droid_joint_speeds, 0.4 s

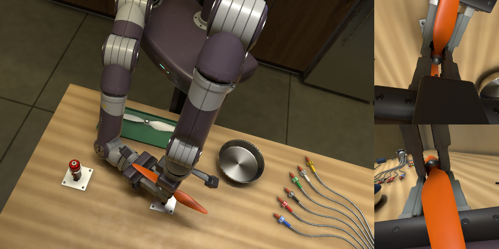R joints -46 98 -12 67 -59 -83 -157, 330 364 935, -26 96 12, 96 27 0, 28. L joints 33 17 26 113 0 24 -101, 330 366 968, 0 0 -100, -93 -37 0, 19. Torso joints 760. Base. Camera 601 551 1795, -44 -32 -84, -79 59 18

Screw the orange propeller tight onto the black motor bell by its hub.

[0.00, 0.00, 0.00, 0.00, 0.00, 0.00, 0.00, 0.81, 0.00, -0.01, 0.00, 0.00, 0.00, 0.00, -0.76, 0.66, 0.000, 0.000, 0.000, 0.000]
